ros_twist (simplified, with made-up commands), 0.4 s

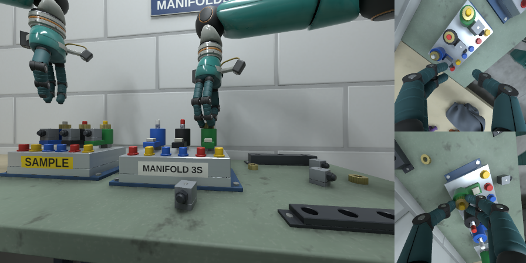R 506 13 128, -1 1 -100, -93 37 1, 16, tips 0 -16 145, 12 17 146, -12 17 146. L 463 397 194, 1 0 -100, -77 -63 -1, 45, tips 0 31 145, 12 -31 147, -12 -31 146. Base. Head 6 0. Camera 183 9 105, 99 10 0, 10 -99 0

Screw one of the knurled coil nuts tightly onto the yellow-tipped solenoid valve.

right_twist: {linear: {x: -0.003, y: -0.003, z: 0.002}, angular: {x: -0.01, y: 0.01, z: -1.84}}
right_gripper: {position: 0.001}
right_thumb: {thumb_x: 0.000, thumb_y: 0.000, thumb_z: 0.000}
right_index: {index_x: 0.000, index_y: 0.000, index_z: 0.000}
right_middle: {middle_x: 0.000, middle_y: 0.000, middle_z: 0.000}
left_twist: {linear: {x: 0.000, y: 0.000, z: 0.000}, angular: {x: 0.00, y: 0.00, z: 0.00}}
left_gripper: {position: 0.045}
left_thumb: {thumb_x: 0.000, thumb_y: 0.000, thumb_z: 0.000}
left_index: {index_x: 0.000, index_y: 0.000, index_z: 0.000}
left_middle: {middle_x: 0.000, middle_y: 0.000, middle_z: 0.000}
cmd_vel: {linear: {x: 0.000, y: 0.000}, angular: {z: 0.000}}
head: {pan: 0.00, tilt: 0.00}
